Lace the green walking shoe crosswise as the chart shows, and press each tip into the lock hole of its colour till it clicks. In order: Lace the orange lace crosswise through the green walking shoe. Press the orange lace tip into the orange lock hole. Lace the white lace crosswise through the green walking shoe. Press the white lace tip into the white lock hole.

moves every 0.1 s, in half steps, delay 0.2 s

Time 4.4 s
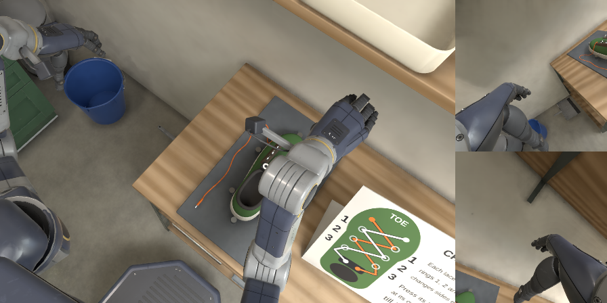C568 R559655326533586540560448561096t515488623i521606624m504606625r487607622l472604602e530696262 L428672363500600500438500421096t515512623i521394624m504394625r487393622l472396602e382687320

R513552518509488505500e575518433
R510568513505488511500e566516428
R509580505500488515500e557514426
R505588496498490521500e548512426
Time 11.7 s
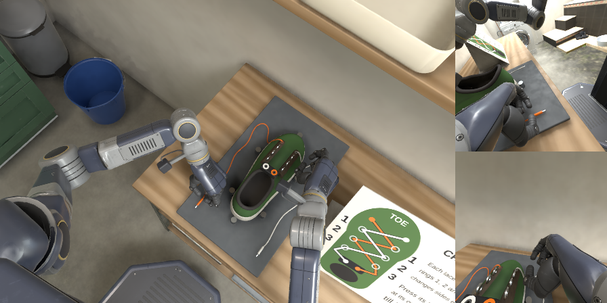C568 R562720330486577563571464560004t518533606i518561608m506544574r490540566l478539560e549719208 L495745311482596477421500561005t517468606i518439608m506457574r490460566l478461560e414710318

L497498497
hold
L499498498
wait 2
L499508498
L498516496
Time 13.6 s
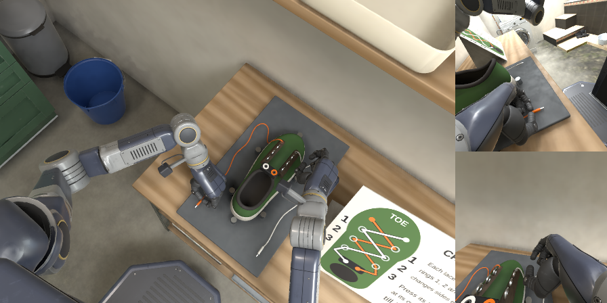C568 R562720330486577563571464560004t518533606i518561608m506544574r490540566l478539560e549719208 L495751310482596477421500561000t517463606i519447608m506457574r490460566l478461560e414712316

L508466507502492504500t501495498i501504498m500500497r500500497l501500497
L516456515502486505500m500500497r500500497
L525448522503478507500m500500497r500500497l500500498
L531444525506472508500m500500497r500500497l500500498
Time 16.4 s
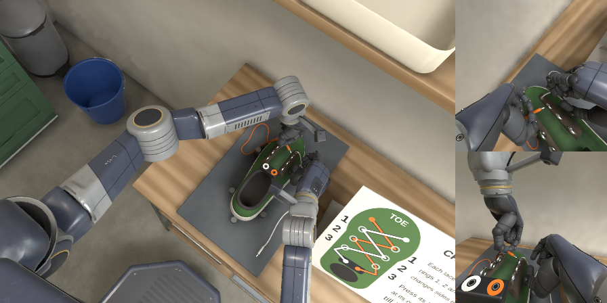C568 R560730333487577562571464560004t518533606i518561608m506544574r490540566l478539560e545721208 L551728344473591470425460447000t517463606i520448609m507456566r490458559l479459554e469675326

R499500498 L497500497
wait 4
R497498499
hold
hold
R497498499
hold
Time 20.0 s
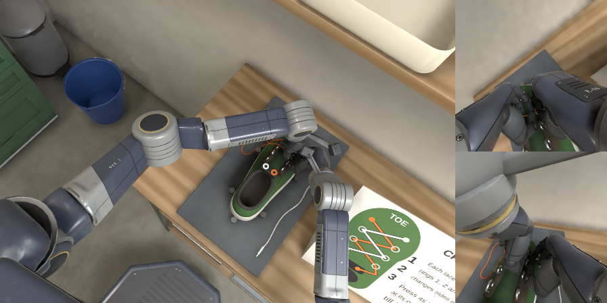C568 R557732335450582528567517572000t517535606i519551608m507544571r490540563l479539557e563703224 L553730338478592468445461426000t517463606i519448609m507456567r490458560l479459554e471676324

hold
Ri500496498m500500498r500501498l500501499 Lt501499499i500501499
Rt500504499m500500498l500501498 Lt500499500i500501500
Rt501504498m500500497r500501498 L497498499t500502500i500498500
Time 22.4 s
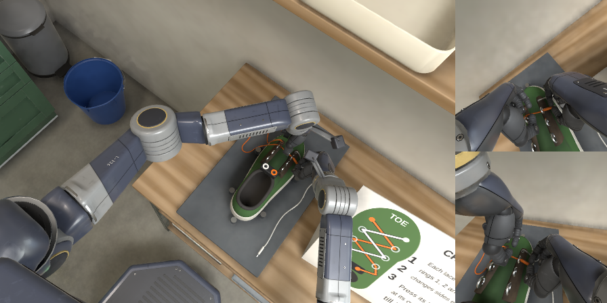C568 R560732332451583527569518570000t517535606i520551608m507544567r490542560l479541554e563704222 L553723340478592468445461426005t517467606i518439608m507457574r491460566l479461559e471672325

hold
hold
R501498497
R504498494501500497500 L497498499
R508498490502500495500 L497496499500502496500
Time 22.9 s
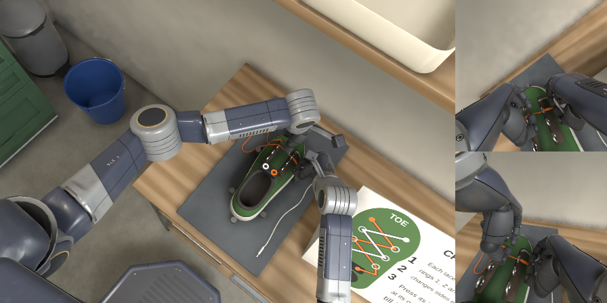C568 R560732331452583527570518569000t517535606i520551608m507544567r490542560l479541554e563703222 L553723340478592468445461426005t517467606i518439608m507457574r491460566l479461559e471672325

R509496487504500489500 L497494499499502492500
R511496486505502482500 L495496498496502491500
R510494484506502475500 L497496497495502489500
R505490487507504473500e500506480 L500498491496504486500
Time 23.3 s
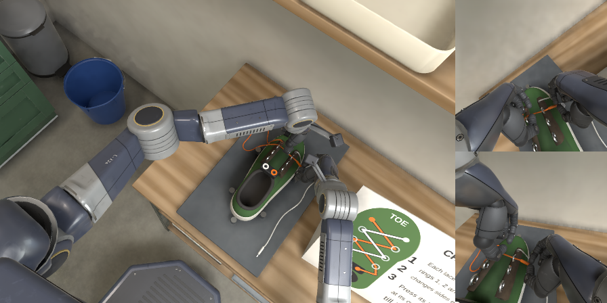C568 R563732329457586529571512570000t517535606i520551608m507544567r490542560l479541554e563704220 L553723340481593467443463427005t517467606i518439608m507457574r491460566l479461559e469672326

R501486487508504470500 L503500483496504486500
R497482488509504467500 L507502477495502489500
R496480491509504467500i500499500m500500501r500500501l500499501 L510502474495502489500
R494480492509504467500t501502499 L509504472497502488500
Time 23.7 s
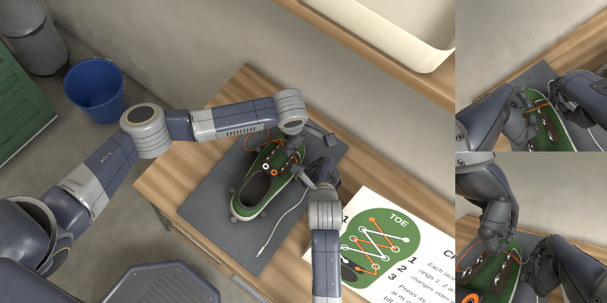C568 R565730327477591535573492568000t517537606i520549607m507544567r490542560l479541554e563706215 L554723337489593464438466430005t517467606i518439608m507457574r491460566l479461559e465676328

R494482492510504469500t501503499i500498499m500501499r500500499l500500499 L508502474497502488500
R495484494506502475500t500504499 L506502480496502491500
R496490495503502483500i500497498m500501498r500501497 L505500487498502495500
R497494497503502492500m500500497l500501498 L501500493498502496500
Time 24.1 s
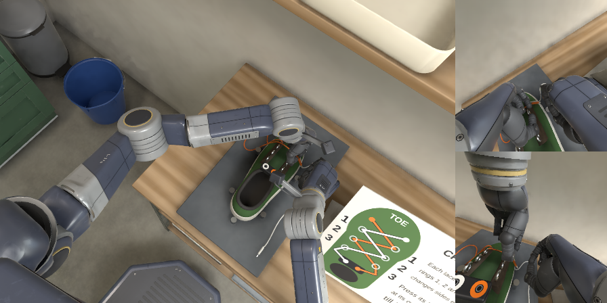C568 R565726325500591542571470564000t518538606i520549607m507544567r490542560l478540554e559710212 L557723332496592462434469431005t517467606i518439608m507457574r491460566l479461559e463680328

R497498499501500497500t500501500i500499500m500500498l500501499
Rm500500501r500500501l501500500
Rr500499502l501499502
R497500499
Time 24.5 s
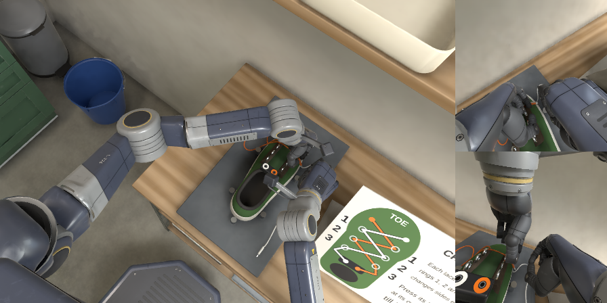C568 R565725325505590543569466564000t517538606i519550608m507545565r490542558l478541552e558712212 L558724331498592461433470433005t517467606i518439608m507457574r491460566l479461559e462681328

R500504500501500506500t501501499i500501499m500499503r500500502 L499498503502500504500
R502510504501500513500t500498500i499506500m500498504r500499505l500500502 L500496509504500509500
R504520509502498519500t500497500i499509500m499500503l501498503e507494501 L502494519507498515500
R506528513501498526500m499500502r500499505l501498503 L504492524509498520500
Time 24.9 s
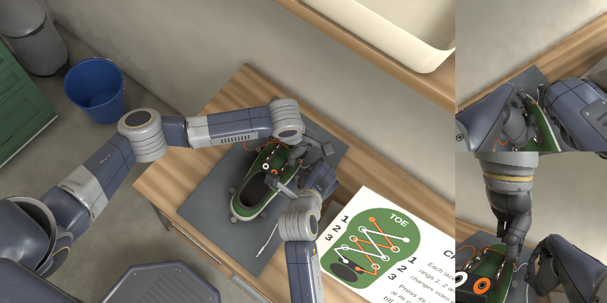C568 R565726326501590543571469563000t517538606i519552607m507543568r490541561l479540555e558712212 L557724332495592462434468432005t517467606i518439608m507457574r491460566l479461559e464679327

R508532514501498530500m500500502r500500502l500499503 L505492526511500524500
R507532515503498531500m500500502r500500502 L503492527512500521500
R505532515504498529500m500500502 L501492522509500516500
R502532514503498525500m500500502l500501501 L499494513506500513500
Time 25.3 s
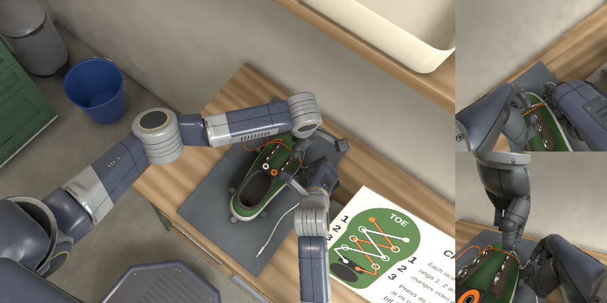C568 R566733329481588544575484564001t517535606i518559608m506543571r490540566l479538558e559711212 L558722338480593469440463429005t517467606i518439608m507457574r491460566l479461559e474671323

R500526511501498517500m500500502 L499496507
R501516506500500511500m500500502
R499506503
hold
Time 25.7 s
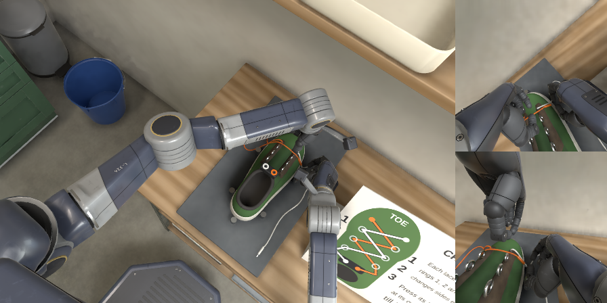C568 R566739332468583545576494565001t517535606i518559608m506543573r490540566l478539559e559711213 L559722340474592471442461428005t517467606i518439608m507457574r491460566l479461559e479668319

hold
R495502502499500498500
R494506505497502497500
R493508508
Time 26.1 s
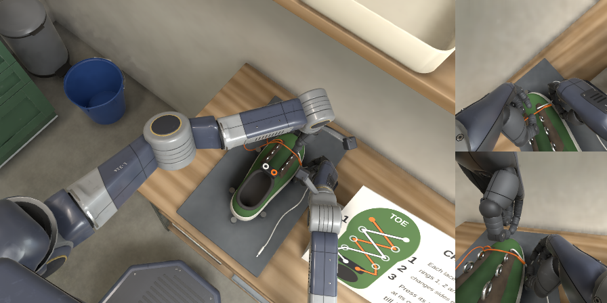C568 R566739332468583545576494565001t517535606i518559608m506543574r490540566l478539559e559711213 L559722340475592471442461428005t517467606i518439608m507457574r491460566l479461559e479668319

R493508508t500503500i500496500
R492508506499500498500t500504500i500495500
R495506502
Rt500502500i500495500
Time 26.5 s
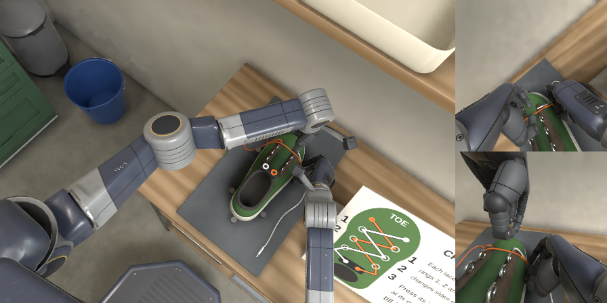C568 R565741334469584544576495564000t517536606i518558608m506543574r490540566l478539559e559711215 L559722340475592471442461428005t517467606i518439608m507457574r491460566l479461559e479668319

Ri500496500
Rt500503500
Rt500499500i500499500
Rt501502498i501497498m500500499r500500499l501500499
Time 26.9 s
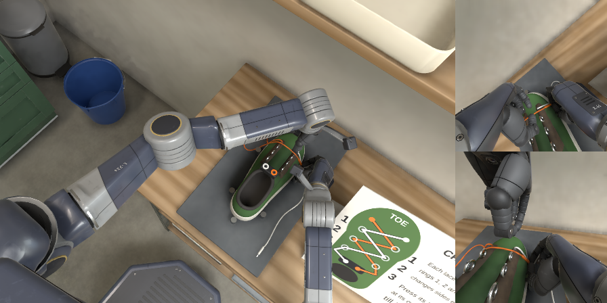C568 R565742334469585544576494564000t517539606i519553608m506543574r490540566l478539559e558711216 L559722340475592471442461428005t517467606i518439608m507457574r491460566l479461559e479668319

R498494496m500500497r500500497l501500497
R500490496499500498500t501504498i501496498e509492500
R503486492498502495500m500500497r500500497l500500497e509490500
R506482489496504491500m500500497r500500497l500500498
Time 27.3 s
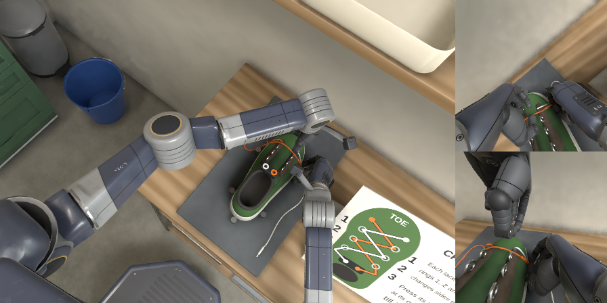C568 R565741334470585544576494564000t518539606i519552608m506543572r490540564l479539557e558711216 L559722340475592471442461428005t517467606i518439608m507457574r491460566l479461559e479668319

R504480489494508483500m500500497r500500497l500500498
R503480492493512475500m500500497r500500497l500501498
R499478494491512471500t500503499i500497498r500501498 L497500497
R498478495489512470500t500502499m500501498 L498502496
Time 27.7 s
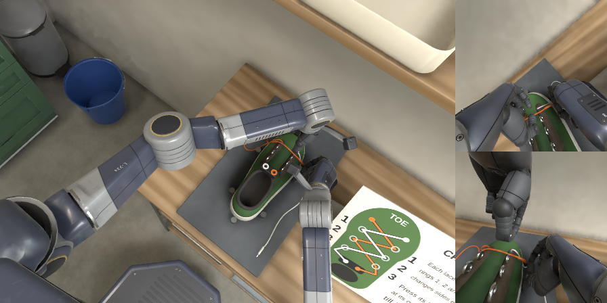C568 R567738332480589542578489561000t518539606i520552608m506543568r490540561l479540555e559710216 L559722340475592471442461428005t517467606i518439608m507457574r491460566l479461559e479668319

R498478496489514470500t500503499m500501499 L501504493499498498500
R497476497490514469500t500503498r500501499e504486533 L502506490498496496500
R496478495490512469500t500504498i501496498e504484533 L503508488498498495500
R497480497492512473500m500500499l500501499e501486532 L503510488498498495500
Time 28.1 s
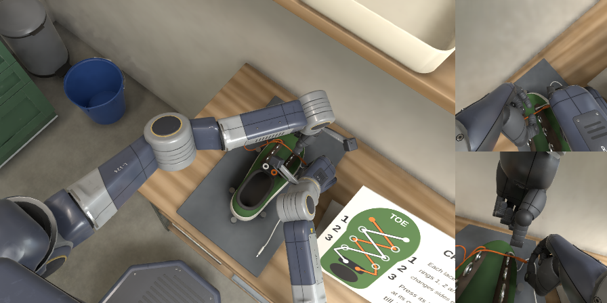C568 R568733331508593535580473554000t518539606i519552608m506544566r490541559l478540554e559708222 L559723339476592470443462428005t517467606i518439608m507457574r491460566l479461559e479669319

R495484498494508481500r499501499 L502508490498498496500
R497488497496506486500 L502504495499498498500
Rm500500499 L500500496
hold
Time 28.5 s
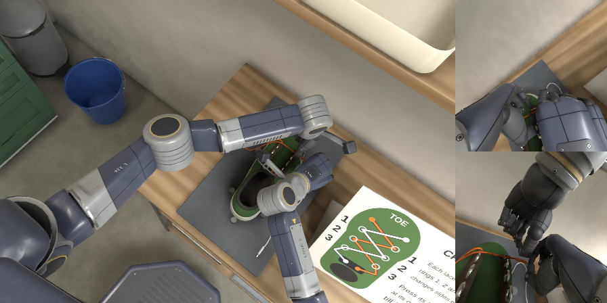C568 R568729330525592529578463550000t517539606i519552608m507544565r490542558l478541553e559706227 L561725337479593468443462427005t517467606i518439608m507457574r491460566l479461559e478671319

hold
hold
L497502499495502494500
L497506499490504487500e483508516
L498510501483504481500
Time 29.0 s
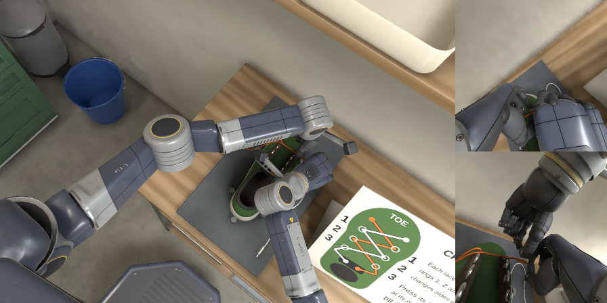C568 R568729330526592529578462550000t517539606i519552608m507544565r490542558l478541553e559706227 L561725337480593468442462428005t517467606i518439608m507457574r491460566l479461559e477672320

L500512500479506477500
L499512498479508477500
L498512496480506480500
L498514495487502486500
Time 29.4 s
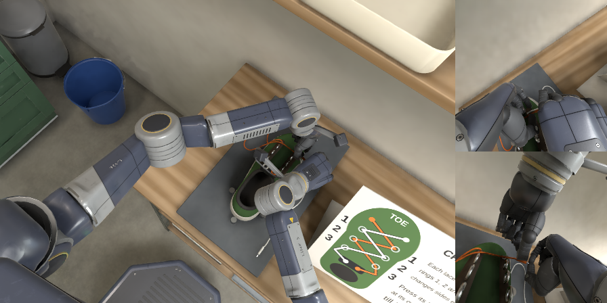C568 R568729330526592529578462550000t517539606i519552608m507544565r490542558l478541553e559706227 L562727337490590458435462434005t517467606i518439608m507457574r491460566l479461559e472675323

L498514490494502492500t500496500i500504500
L500510489i500505500
L500504491497500499500t500496500i500505500
Li500505500
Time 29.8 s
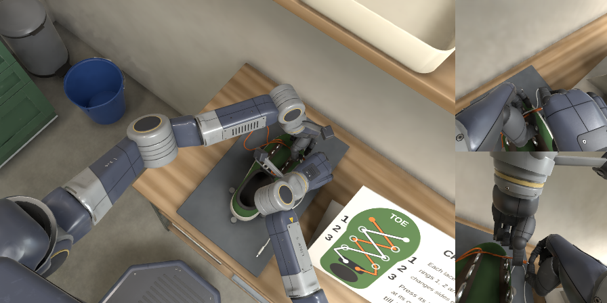C568 R568729330526592529578463550000t517539606i519552608m507544565r490542558l478541553e559706227 L562730336498586449429463440003t517466606i518439608m507457574r491460566l479461559e468681324

Li501505500
Lt500499500i501505500
Lt500498500i500500499
Lt500500499i500501499
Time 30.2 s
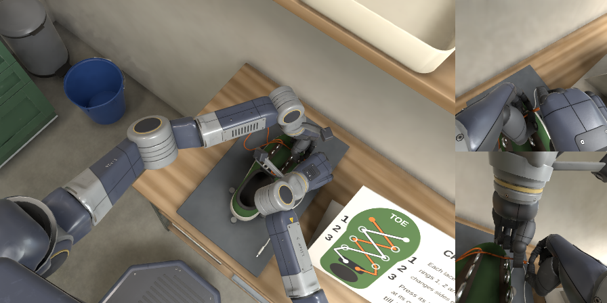C568 R568729330526592529578463550000t517539606i519552608m507544565r490542558l478541553e559706227 L562731335498586448429463441000t517462606i519446608m507457574r491460566l479461559e468681324

Rt501503499r500500499l500500499 Lt500498498i500504498m500500498r500500499l500500499
Rt501500500i499502500m500500503r500500502l500500502 Lt501497497i501506497m500500497r500500497l500500497
Rt500495500i499507500m500500506r500500503l500500503 Lt501496498m500500497
Rt500492500i499510500m500498505r500498506l501498505 Lt501495498m500500497r500500497l501500497
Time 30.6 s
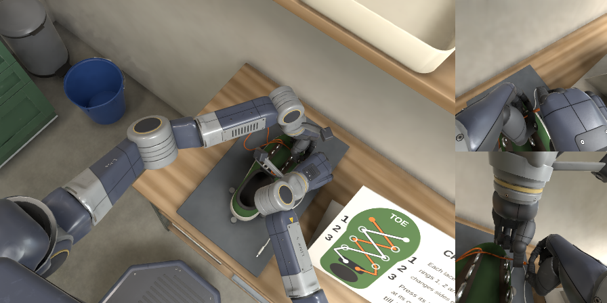C568 R568729330526592529578463550000t517540606i520551608m507544565r490542558l478541552e559706227 L562731335498586448429463441000t517463606i519447608m507457574r491460566l479461559e468681324

Rt500494501m500498504r500499503l500499503 Lm500500497r500500497l501499498
Rm500499503r500500502 Lm500500497l501499498
Rm500501504r500500502l500500502 Lm500500497r499500497l500500498
hold
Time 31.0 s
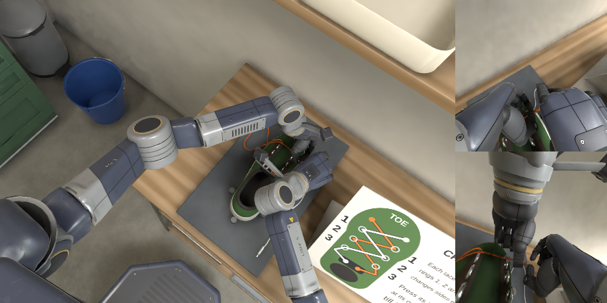C568 R568729330526592529578463550003t518533606i518560608m507542571r490541563l478540557e559706227 L562731335498586448429463441000t518463606i519447608m507456570r491460562l479461555e468681324

Lm500500497r500499497l500500498
R501496497r500499501 L497496499
R504494494l501499501 L496492500m500500497r500499498
R506488489501498502500r500499501 L495488502m500499498r499499498l500499499
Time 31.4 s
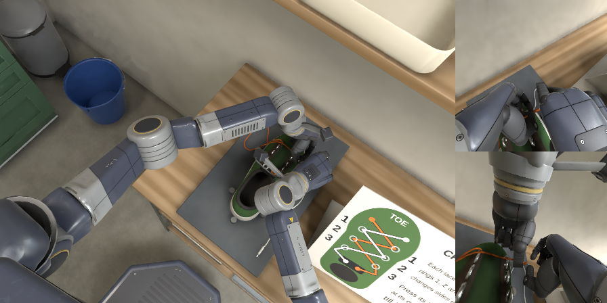C568 R568729330526592529578463550004t518533607i518561608m507543574r490541565l478540559e559706227 L562731335498586448429463441000t518463606i519447608m507456566r490460558l479460553e468681324

R504484485504496505500r500500501 L493482503
R499482487512490508500 L491478504
R493482490517486512500 L492474506m500499499r500498499l500499499
R490480492520482515500 L491472509503502501500
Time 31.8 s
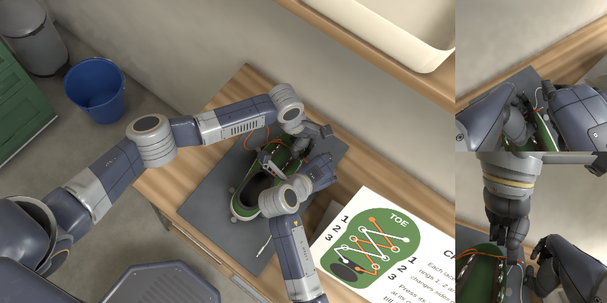C568 R569727328523592532578463551005t518533607i518561608m507543574r490540566l479539560e560707222 L561728336498586448429463441000t518463606i519447608m507455564r490459556l479459551e467680325

R487482495521482517500 L487474510503502503500
R483490501521482517500 L483476516507504506500
R481496506523480516500e495512465 L479476522511508510500
R481500511522480514500 L479476527514508511500
